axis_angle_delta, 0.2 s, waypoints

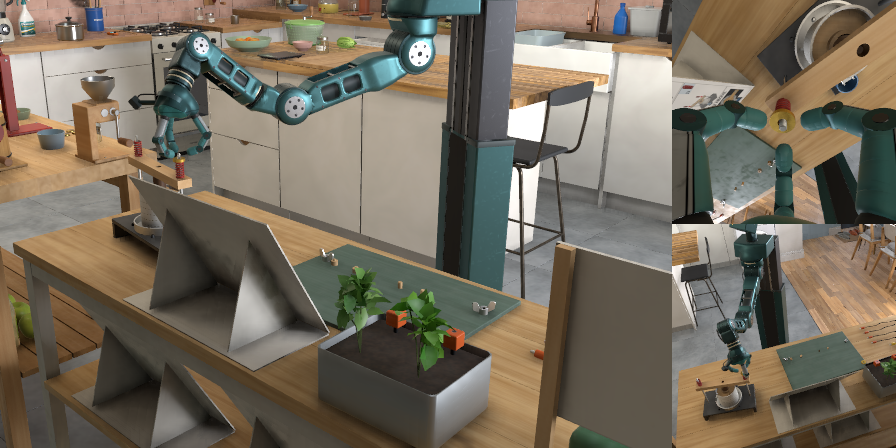R 676 132 253, 2 2 -100, -70 -72 -3, 37, tips 0 -27 137, 23 13 136, -23 13 136. Base. Camera 778 1880 713, -24 -91 -34, -97 26 0

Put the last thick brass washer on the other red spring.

position: 0.0 0.0 1.5; rotation: 0.28 -0.92 -0.26 6.8; gripper: 3.8; thumb: 0.0 0.1 -0.1; index: 0.0 0.0 0.0; middle: 0.0 0.0 0.0
base: 0.0 0.0 0.0
